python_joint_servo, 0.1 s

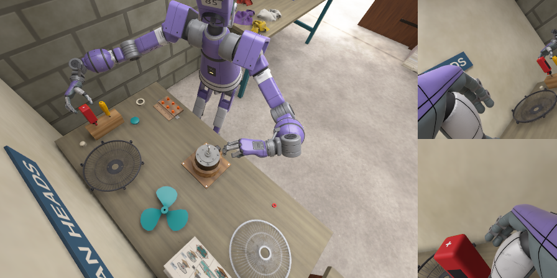R joints 56 50 -3 38 106 -67 -13, 565 -475 188, 26 83 -50, 95 -30 0, 70, tips 15 5 124, 21 90 125, 4 89 125, -12 90 122. L joints 48 54 6 87 113 -81 -53, 494 320 342, 28 -50 -82, -41 71 -58, 46, tips 15 -16 124, 24 -77 126, 6 -77 126, -10 -40 66. Torso joints 485. Base. Camera 868 358 1040, -48 -18 -86, -47 88 8
right.servo_j([0.972, 0.873, -0.060, 0.671, 1.858, -1.176, -0.221])
right.gripper.move(0.070)
right.move_thumb(0.015, 0.005, 0.124)
right.move_index(0.021, 0.090, 0.125)
right.move_middle(0.004, 0.089, 0.125)
right.move_ring(-0.012, 0.090, 0.122)
left.servo_j([0.831, 0.935, 0.101, 1.515, 1.966, -1.417, -0.919])
left.gripper.move(0.046)
left.move_thumb(0.015, -0.016, 0.124)
left.move_index(0.024, -0.077, 0.126)
left.move_middle(0.006, -0.077, 0.126)
left.move_ring(-0.010, -0.040, 0.066)
torso.move(0.485)
base.move(0.000, 0.000, 0.000)

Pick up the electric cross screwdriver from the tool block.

right.servo_j([0.972, 0.872, -0.060, 0.672, 1.857, -1.173, -0.224])
right.move_thumb(0.015, 0.004, 0.124)
left.servo_j([0.832, 0.934, 0.101, 1.514, 1.965, -1.418, -0.919])
left.move_ring(-0.010, -0.040, 0.065)
